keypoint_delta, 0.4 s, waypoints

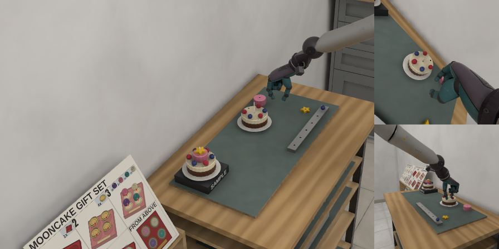R 249 1095 1710, -1 100 1, -94 -1 34, 13, tips 15 27 124, 15 67 125, 7 43 69, -10 41 64, -22 40 57. Camera 1191, -5 57 82, 100 8 0

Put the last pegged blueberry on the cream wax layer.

R656530508502499490502500508t500500500i500500500m499500504r500499502l501499503
